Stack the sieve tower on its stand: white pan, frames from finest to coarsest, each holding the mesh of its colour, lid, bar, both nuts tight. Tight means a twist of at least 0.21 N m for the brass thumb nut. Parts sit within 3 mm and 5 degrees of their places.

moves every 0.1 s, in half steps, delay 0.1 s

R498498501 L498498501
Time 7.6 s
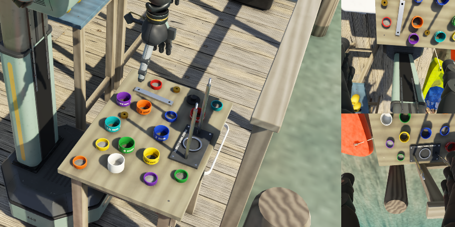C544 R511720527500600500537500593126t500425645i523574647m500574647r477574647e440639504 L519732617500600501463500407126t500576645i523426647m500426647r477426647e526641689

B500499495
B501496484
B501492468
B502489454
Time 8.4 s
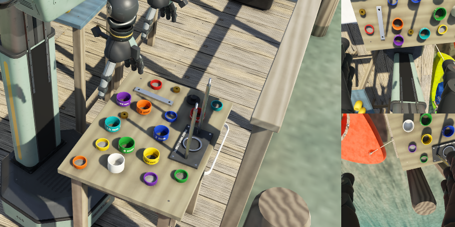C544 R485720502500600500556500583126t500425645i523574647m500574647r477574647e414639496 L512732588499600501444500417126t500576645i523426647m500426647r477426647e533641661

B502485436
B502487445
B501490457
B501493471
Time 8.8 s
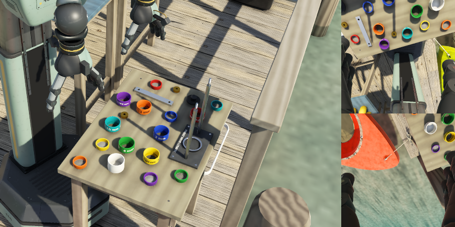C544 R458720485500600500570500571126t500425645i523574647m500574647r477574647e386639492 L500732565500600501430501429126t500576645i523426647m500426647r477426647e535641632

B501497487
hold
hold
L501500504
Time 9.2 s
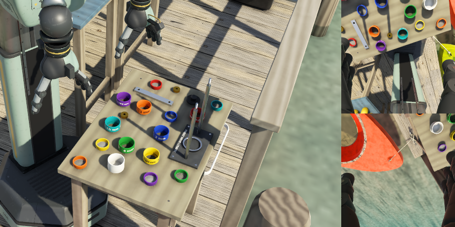C544 R453720483500600500573500569126t500425645i523574647m500574647r477574647e379638492 L498732561500600501427500432126t500576645i523426647m500426647r477426647e535641624

hold
hold
hold
hold
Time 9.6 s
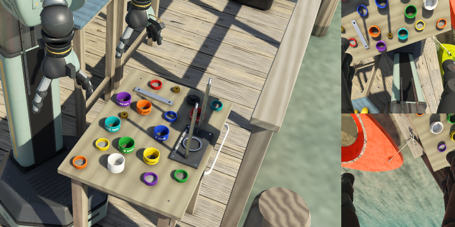C544 R453720483500600500573500569126t500425645i523574647m500574647r477574647e379639492 L498732561500600501427500432126t500576645i523426647m500426647r477426647e535641624

hold
hold
R499490504e504492499 L499492504e500494498
R498476501e504478499 L498476501e500478498
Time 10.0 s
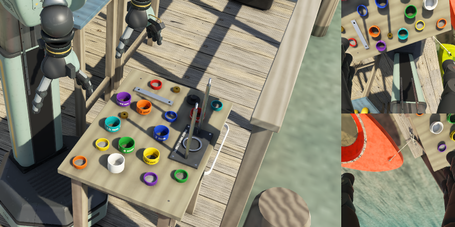C544 R453720483500600500573500569126t500425645i523574647m500574647r477574647e379639492 L498732561500600501427500432126t500576645i523426647m500426647r477426647e535641624

R498460501e506464499 L498460501e500464498
R497452503e506456501 L497452503e500458500
R499448504e505454503 L499448504e498456500
R499454504e506458501 L499454504e500460498
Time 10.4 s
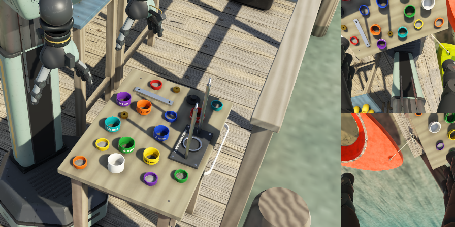C544 R453711483500600500573500569126t500425645i523574647m500574647r477574647e379631493 L498723561500600501427500432126t500576645i523426647m500426647r477426647e535633624

R501464502e507462497 L500464502e501464494
R500484502e505478495 Le504478493
Re505494497 L500496500
hold
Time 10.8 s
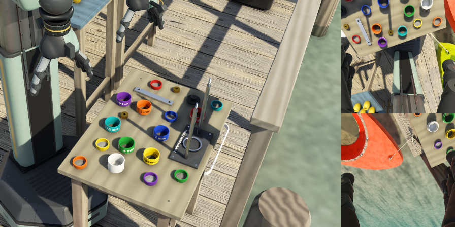C544 R453705483500600500572500569126t500425645i523574647m500574647r477574647e379623492 L498717561500600501427500432126t500576645i523426647m500426647r477426647e535626624

hold
hold
L497516497500486500500t500499500i500501500m500501500r500501500
L495536488500472500500t500495500i500505500m500505500r500505500
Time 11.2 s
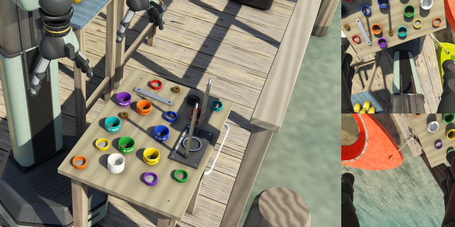C544 R453705483500600500573500569126t500425645i523574647m500574647r477574647e379624492 L498717561500600501427500432126t500576645i523426647m500426647r477426647e535626624

L494548482500466500500t500492500i500508500m500508500r500508500
L494550482500464500500t500490500i500510500m500510500r500510500
L494550482498462500500t500490500i500510500m500510500r500510500
L494548482498464500500t500492500i500510500m500510500r500510500
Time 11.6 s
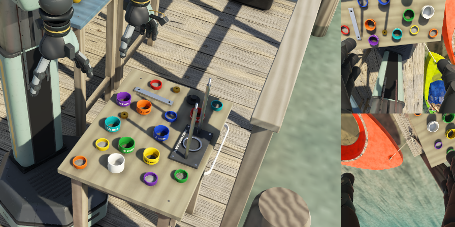C544 R453705483500600500573500569126t500425645i523574647m500574647r477574647e379624492 L497728557499600501449501414112t500566645i523436647m500436647r477436647e536631616

L493548484498464500500t500493500i500510500m500510500r500510500
L492550484500462500500t500494500i500511500m500511500r500511500
L494550482500464500500t500493500i500504500m500504500r500504500e499530463
L494548482498464500500t500493500i500504500m500504500r500504500
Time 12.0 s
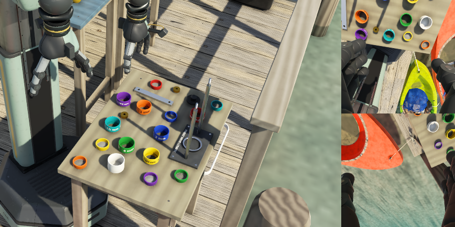C544 R453705483500600500573500569126t500425645i523574647m500574647r477574647e379624492 L496739552499600501475501403091t500558646i523449647m500449647r477449647e537639608

L494548482498462500500t500496500i500500499m500500499r500500499
L493550484500464498500i500504500m500504500r500504500
L496550483500464498500t500501499i500501500m500501500r500501500
L494550482498462500500t500498499i500501500m500501500r500501500
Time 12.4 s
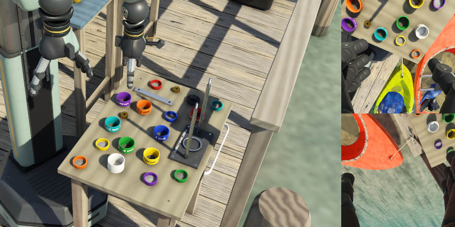C544 R453705483500600500573500569126t500425645i523574647m500574647r477574647e379623492 L495751548500600501503501400085t500554646i523451647m500451647r477451647e537646601

L494550482498462500500t500497500i500501500m500501500r500501500
L493548484498464500500t500489500i500506500m500506500r500506500
L493548484498464500500t500498500i500501500m500501500r500501500
L494550482498464500500t500499500i500499500m500499500r500499500
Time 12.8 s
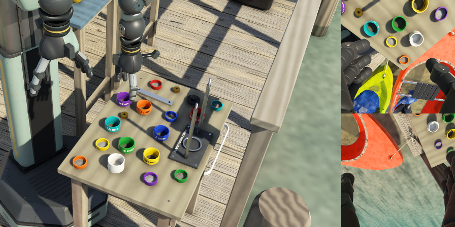C544 R453705483500600500573500569126t500425645i523574647m500574647r477574647e379623492 L493762543500600500531500405076t500549645i523454647m500454647r477454647e536655594

L496550483498462500500
L494548482498462500500e491538477
L494548482500464500500e489538477
L495548485500464500500e489542479
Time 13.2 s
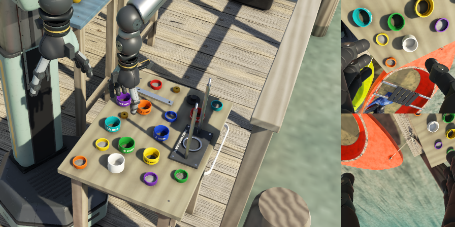C544 R453705483500600500573500569126t500425645i523574647m500574647r477574647e379623492 L492773539500600500557500418079t500549645i523453647m500453647r477453647e534665589

L495550485498464500500e488542481
L494550482498464500500e488544481
L494548482500464502500
L494548482500464500500
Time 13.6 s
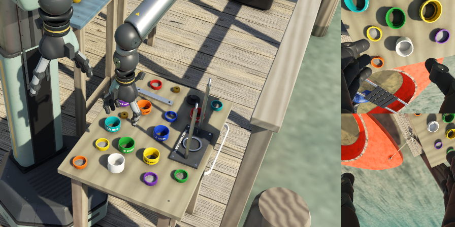C544 R453705483500600500573500569126t500425645i523574647m500574647r477574647e379623492 L491785534500600500578500437079t500549645i523453647m500453647r477453647e531674584

L496548483498464500500
L495548485498462500500
L495548485498462500500
L494548482498464500500
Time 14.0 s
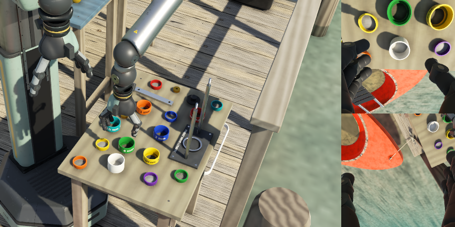C544 R453705483500600500573500569126t500425645i523574647m500574647r477574647e379623492 L490795530500600500591500459079t500549645i523452647m500452647r477452647e528684581

L494550482498464500500
L494550482500464500500
L494546482500464500500
L495546485498464500500
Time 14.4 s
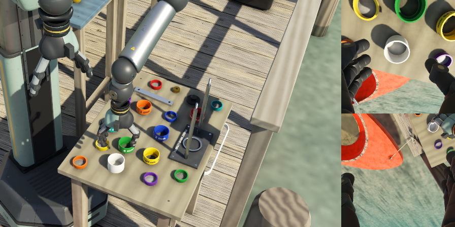C544 R453705483500600500573500569126t500425645i523574647m500574647r477574647e379623492 L488807525500600501599500489079t500549645i523452647m500452647r477452647e522695578

L495546485498466500500
L497540487498470500500
L497522495498482500500
L500506502
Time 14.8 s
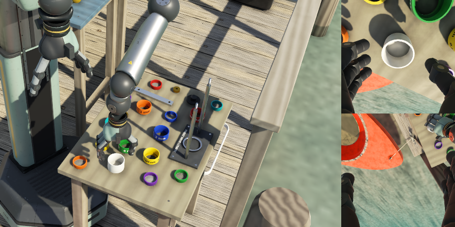C544 R453705483500600500573500569126t500425645i523574647m500574647r477574647e379623492 L487817521500600500599500514079t500549645i523452647m500452647r477452647e516704577

L500498502500500500500
hold
hold
hold
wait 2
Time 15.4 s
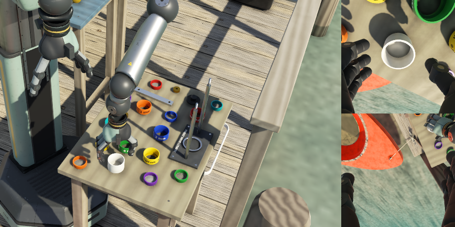C544 R453705483500600500573500569126t500425645i523574647m500574647r477574647e379623492 L487817521500600500599500514079t500549645i523452647m500452647r477452647e516705577

L501496504
hold
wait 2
L500516500t500497500i500504500m500504500r500504500
L500532498t500493500i500507500m500507500r500507500
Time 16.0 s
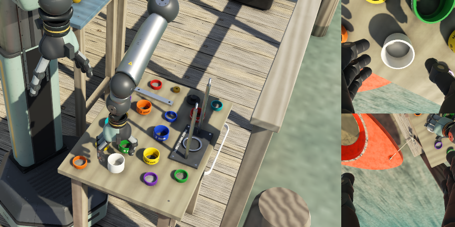C544 R453705483500600500573500569126t500425645i523574647m500574647r477574647e379623492 L487817521500600500599500514079t500549645i523452647m500452647r477452647e516704577

L500534500t500490500i500510500m500510500r500510500
L501528502t500490500i500511500m500511500r500511500
L499520504t500492500i500505500m500505500r500505500
L499514504t500496500i500504500m500504500r500504500
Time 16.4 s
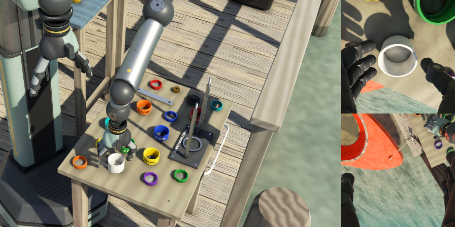C544 R453705482500600500573500569126t500425645i523574647m500574647r477574647e379623492 L487824521500600500599500514061t500541645i523462647m500462647r477462647e512709576

L500506502t500499500i500501500m500501500r500501500
Lt500494499i500504500m500504500r500504500
Lt500489498i500506499m500506499r500506499
Lt500489498i500506499m500507499r500506499
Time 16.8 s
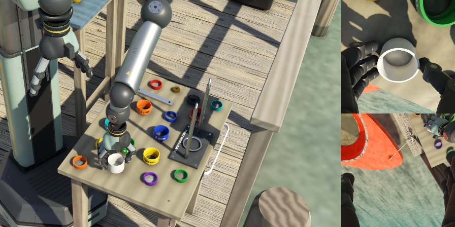C544 R453705483500600500573500569126t500425645i523574647m500574647r477574647e379623492 L487826521500600500599500514055t500537645i523465647m500465647r477465647e511710576

Li500505499m500508499r500505499
L501496504t500495499i500502500m500508499r500503500
L506476510t500497499m500507499r500501500e516480502
L512454517t500498500i500499501m500506500e535466508
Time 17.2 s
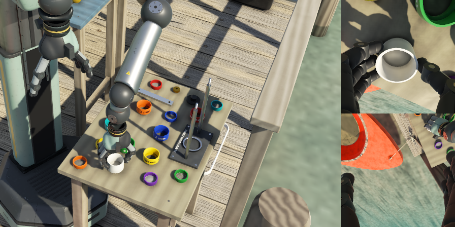C544 R453705483500600500573500569126t500425645i523574647m500574647r477574647e379623492 L487826521500600500599500514053t500534645i523471646m500464647r477470646e511710576

L529440536t500498500i500498501r500499500e558458526
L545440554t500499500m500505500e570460543
L560456570e574464559
L565474581500498500500t500499500i500499500e570474568
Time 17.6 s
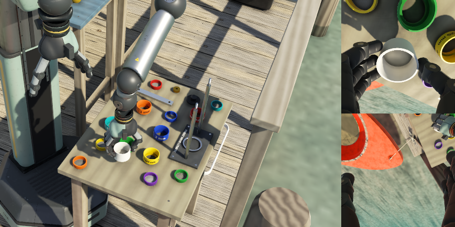C544 R453705482500600500573500569126t500425645i523574647m500574647r477574647e379623492 L493815528500600500599500514054t500536645i523470647m500464647r477469646e524701582

L567490584e563484574
L571496581500498500500i500499500e556486577
L576500580e550482576
L579500574500496500500
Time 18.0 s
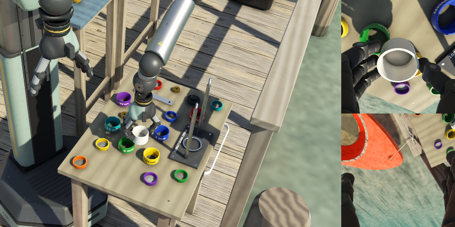C544 R453705483500600500573500569126t500425645i523574647m500574647r477574647e379623492 L509811545500600500599500516054t500537645i523469647m500465647r477469646e539697598

L586502561502494500500m500503500
L592504544502494500500
L598506519500494500500t500499500i500499500
L601508497
